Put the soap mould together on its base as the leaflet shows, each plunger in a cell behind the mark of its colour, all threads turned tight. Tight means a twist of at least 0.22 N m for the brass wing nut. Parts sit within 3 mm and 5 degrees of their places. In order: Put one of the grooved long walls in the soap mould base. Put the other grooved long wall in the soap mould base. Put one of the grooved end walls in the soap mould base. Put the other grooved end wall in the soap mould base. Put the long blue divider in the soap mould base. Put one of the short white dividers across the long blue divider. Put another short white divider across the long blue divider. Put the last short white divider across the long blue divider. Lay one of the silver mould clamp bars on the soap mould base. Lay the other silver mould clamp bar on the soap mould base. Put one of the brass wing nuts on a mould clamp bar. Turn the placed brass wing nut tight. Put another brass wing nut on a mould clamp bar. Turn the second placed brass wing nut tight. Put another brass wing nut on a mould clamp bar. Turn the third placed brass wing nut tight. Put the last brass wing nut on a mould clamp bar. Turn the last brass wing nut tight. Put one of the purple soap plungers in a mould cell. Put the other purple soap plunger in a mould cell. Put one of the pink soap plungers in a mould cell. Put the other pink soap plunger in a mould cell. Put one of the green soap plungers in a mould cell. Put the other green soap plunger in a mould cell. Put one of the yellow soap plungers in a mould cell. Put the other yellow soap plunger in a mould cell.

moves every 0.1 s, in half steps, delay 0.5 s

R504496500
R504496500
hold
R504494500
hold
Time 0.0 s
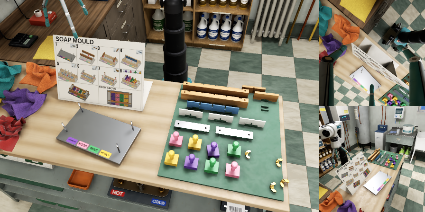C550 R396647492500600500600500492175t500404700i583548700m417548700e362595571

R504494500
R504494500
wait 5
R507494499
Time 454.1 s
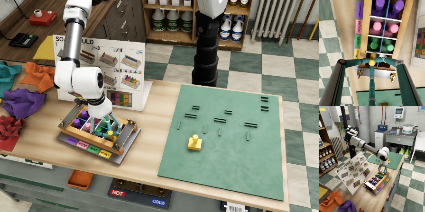C550 R436708394502600501575498567016t500486698i513508698m489507699e433602478

hold
hold
hold
Rt500515495i474486488m525487489
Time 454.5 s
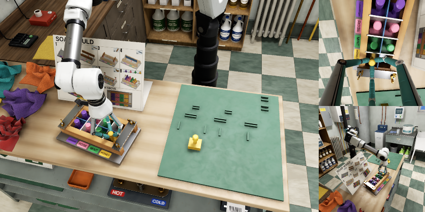C550 R436709394502600501575498566016t500486698i513508698m489507698e433603478

Rt500507498i488493496m511494496
Rt500499500i500500501m499500500
Ri501501500m499501500
Rt500499500i501501500m499501500
Rt500498500i501501500m499501500
Rt500497500i503501500m498501500
R503498503
Rt500498500i502501500m497502500
Rt500498500i502501500m497501500
Rm497501500
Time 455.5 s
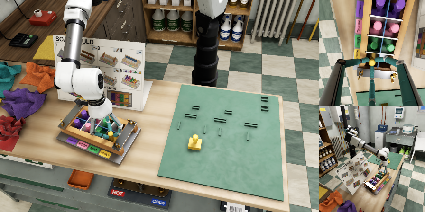C550 R436709394502600501575498567021t500483699i515509699m486509699e433602478

Rt500499501
Rt500499501
R502496501
R502494501
R502486501
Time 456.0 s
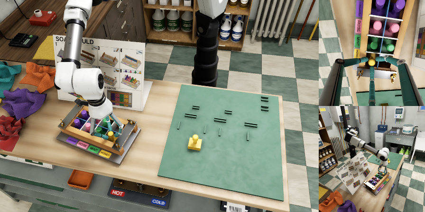C550 R436709394502600501575498567028t500479699i518510699m483511699e433602478

R504474502
R512462503
R525452502
R551452498
R579458495
R611468491e512498472
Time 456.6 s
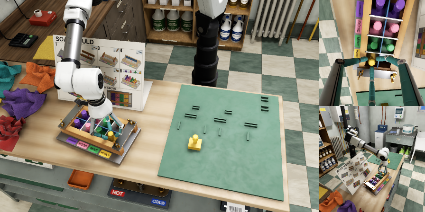C550 R436708394502600501575498567031t500478700i519511699m481511699e433602478

R635480491e515506461
R653490490499500502500e520512450
R662496490e524518441
R666498489e527526433
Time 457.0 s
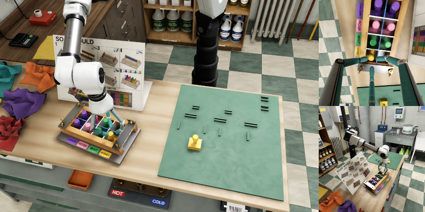C550 R439702394502600501575498566031t500478700i519511699m481511699e434600479

R666498489
R667498488
R664498489
R660500489498500499500
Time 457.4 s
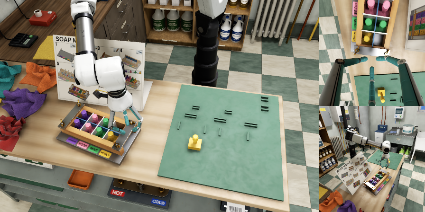C550 R458698392501600501575499567031t500478700i519511699m481511699e435599475

R652502492
R631506494497500501500
R609508495
R575510498
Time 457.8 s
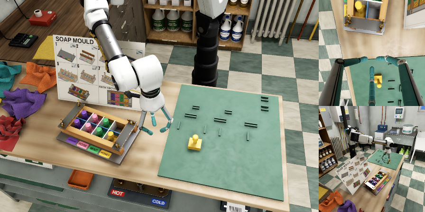C550 R484699390500600501575499566031t500478700i519511699m481511699e440602464

R546512500
R523508501
hold
hold
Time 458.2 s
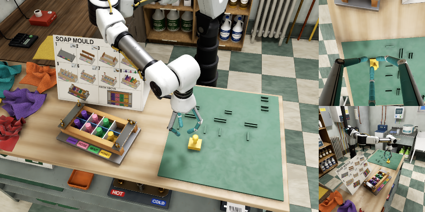C550 R508699388500600500575500566031t500478700i519511699m481511699e447611452

hold
hold
hold
hold
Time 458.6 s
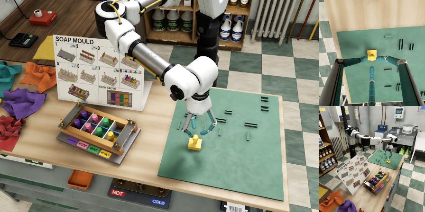C550 R518701387500600500575500566031t500478700i519511699m481511699e452616446

R498496504
R498496506
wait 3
R498504504
R498510504
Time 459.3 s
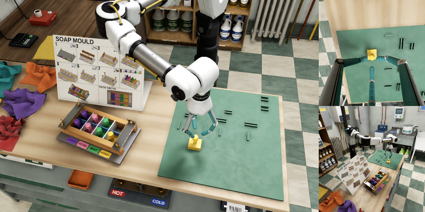C550 R518702387500600500575500566031t500478700i519511699m481511699e452616446

R496522505
R496530505
R496536505
R498536504
R498530504
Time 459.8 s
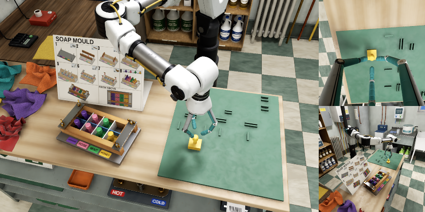C550 R518702387500600500575500566031t500478700i519511699m481511699e452616446

R501522503
hold
hold
hold
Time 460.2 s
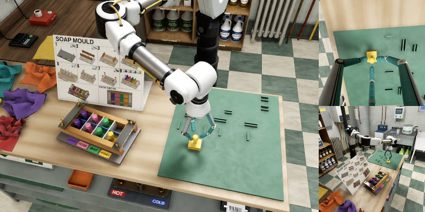C550 R517707387500600500575500566031t500478700i519511699m481511699e452616446

hold
Rt500503500i498499500m501499500
Rt500505500i496498500m506496500
Rt500505500m508495500
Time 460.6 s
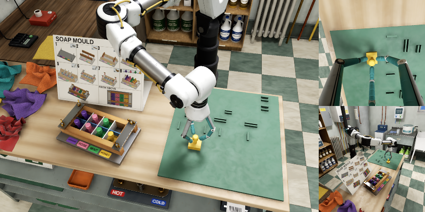C550 R517711387500600500575500566031t500478700i519511699m481511699e452617445

Rt500505500i496498500m503498500
Rt500505500i496498500m503498500
Rt500501500i499499500m501499500
Rt500508497i490493496m512493496
Rt500517493i480488491m522488490
Rt500522491i473485487m527484487
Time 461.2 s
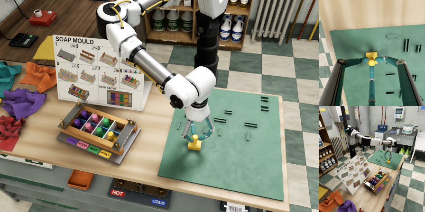C550 R517711387500600500575500566021t500483700i516509699m486508699e452617445

Ri473485487
Ri473484487
hold
Rm526484487
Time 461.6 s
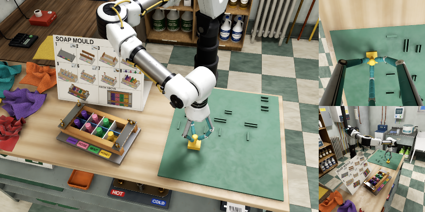C550 R517711387500600500575500566017t500485699i514508699m488507699e452617445

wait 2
R501490503
R501482503
R501464503
R500450504
R498432504
R498420504
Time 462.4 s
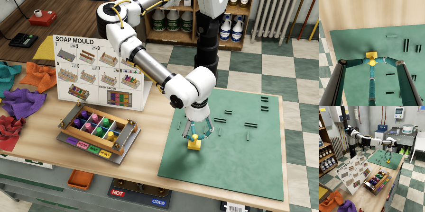C550 R517711387500600500575500566016t500487699i513509699m489507699e452617445

R491414505
R479418508e483490519
R454430515502502501500e472478534
R426444520503504499500
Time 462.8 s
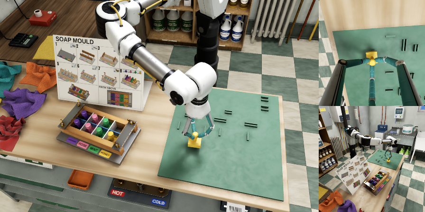C550 R518706387500600500575500566016t500487699i513509699m489507699e452616446

R392464527503508499500
R367478534501510498500t500519493i473483487
R350488539500512500500
R340492542500512500500e449446607
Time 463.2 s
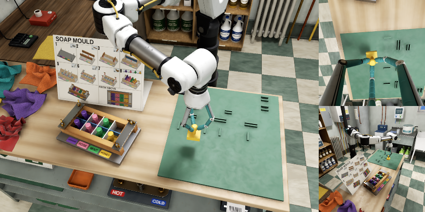C550 R516693388500600499575500567016t500487699i513509699m489507699e450614448

R337494543500512500500e455460603
R336496540501512498500
R336498542501512498500
R336498540503512499500
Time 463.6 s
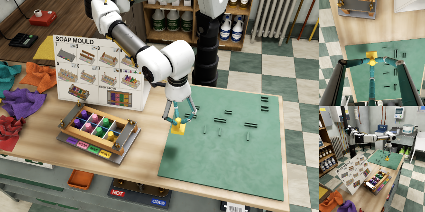C550 R499688391500600500577499563015t500487699i513509699m489507699e443606458

R348504539502510501500e479496567
R366512533500508500500
R394522528500508500500
R421528520
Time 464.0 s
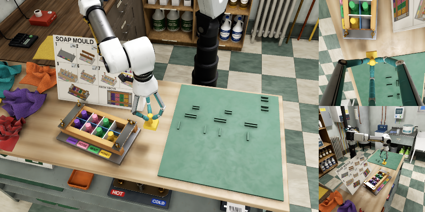C550 R473688398501600501581499558015t500487699i513509699m489507699e435598475

R453530512
R477528507
R492522503
R499514502
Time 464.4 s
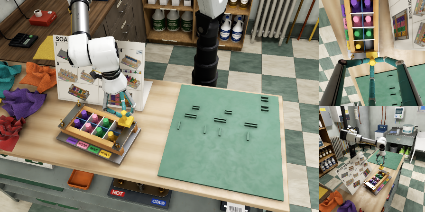C550 R449689403502600501584498554015t500487699i514509699m489507699e432596488

R501508503499500502500
hold
R504500502
hold
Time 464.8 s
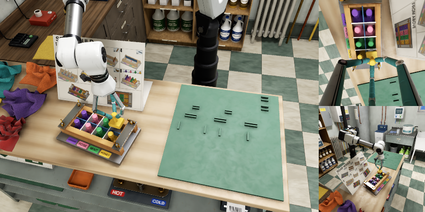C550 R441694405502600501585497552015t500487699i514509699m489507699e430597491

hold
hold
hold
R504498500
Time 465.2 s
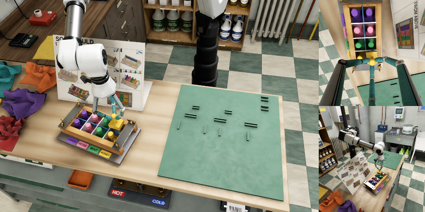C550 R441696405502600501585498552015t500487699i514509699m489507699e430597491

R505498498
hold
hold
R504496502
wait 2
R502498501500502500500
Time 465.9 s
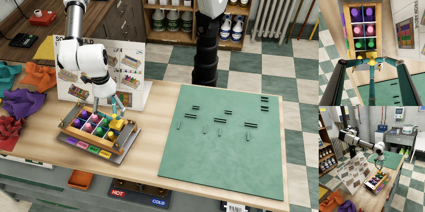C550 R441696405502600501585498552015t500487699i514509699m489507699e430597491

R502500501501504498500
R502502501501506498500
R502504501503508499500
R502506501502508501500
R501508503
R503510503
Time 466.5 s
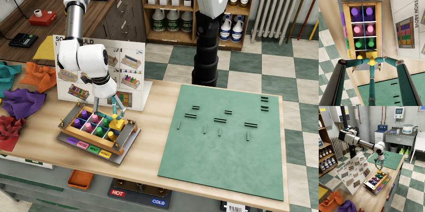C550 R441696405502600501586498552015t500487699i514509699m489507699e431597491

R503510503t500518494i472484487m527484487
R504512502
R502512501
R502512501
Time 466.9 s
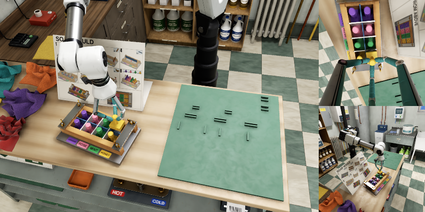C550 R441697405502600502588497548015t500487699i514509699m489507699e431598490

R502496501
hold
hold
R503494503
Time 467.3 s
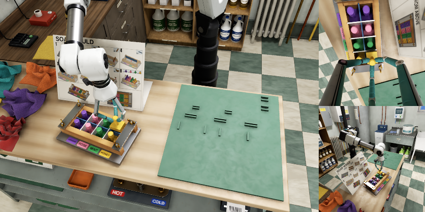C550 R441699405502600502588497548015t500486699i513508699m489507699e431598489

hold
hold
R501494503
R502492501
